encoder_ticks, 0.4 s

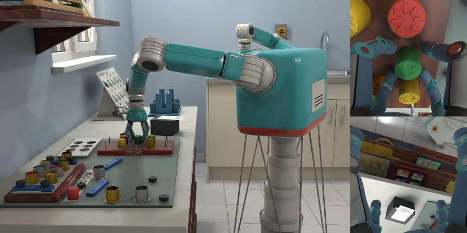R joints 81 81 -42 138 120 -101 -9, 281 -265 257, 0 0 -100, 0 100 0, 126, tips 0 -73 123, 72 0 123, 0 72 123, -72 0 123. L joints 98 55 -111 88 -72 60 29, 517 272 49, 0 0 -100, 96 -27 0, 44, tips 0 28 123, 29 0 123, 0 -29 123, -29 0 123. Torso joints 398. Base. Camera -459 1517 457, 53 -83 -20, -85 -53 -2
2966,2966,1570,3618,3408,896,1943,126,0,-73,123,72,0,123,0,72,123,-72,0,123,3157,2672,789,3051,1225,2731,2373,44,0,28,123,29,0,123,0,-29,123,-29,0,123,398,0,0,2048

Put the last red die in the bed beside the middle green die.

2966,2966,1570,3619,3408,896,1944,126,0,-73,123,72,0,123,0,72,123,-72,0,123,3184,2709,798,3073,1236,2761,2362,46,0,30,123,29,0,123,0,-29,123,-29,0,123,398,0,0,2048
